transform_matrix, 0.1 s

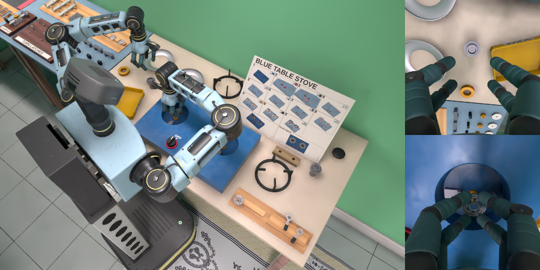R 352 72 88, 0 0 -100, 96 28 0, 7, tips 19 -8 131, 19 14 131, -19 14 132, -19 -10 131. L 402 308 166, -1 0 -100, -95 -31 1, 45, tips 19 31 131, 19 -30 131, -19 -30 131, -19 30 131. Base. Camera -67 -586 1120, 34 40 -85, 72 -69 -3
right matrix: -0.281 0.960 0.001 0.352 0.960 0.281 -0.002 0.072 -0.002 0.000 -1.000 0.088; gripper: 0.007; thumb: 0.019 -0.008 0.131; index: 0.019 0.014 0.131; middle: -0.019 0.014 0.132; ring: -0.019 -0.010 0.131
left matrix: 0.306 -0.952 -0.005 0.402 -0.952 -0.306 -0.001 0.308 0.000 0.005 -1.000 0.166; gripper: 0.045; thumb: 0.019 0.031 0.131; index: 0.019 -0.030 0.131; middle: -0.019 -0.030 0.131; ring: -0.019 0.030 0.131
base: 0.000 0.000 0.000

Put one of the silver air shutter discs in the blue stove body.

right matrix: -0.281 0.960 0.001 0.351 0.960 0.281 -0.002 0.072 -0.002 0.000 -1.000 0.082; gripper: 0.000; thumb: 0.018 0.001 0.127; index: 0.019 0.002 0.126; middle: -0.019 -0.004 0.125; ring: -0.019 0.003 0.125
left matrix: 0.306 -0.952 -0.005 0.403 -0.952 -0.306 -0.001 0.308 0.000 0.005 -1.000 0.166; index: 0.019 -0.031 0.131; middle: -0.019 -0.031 0.131
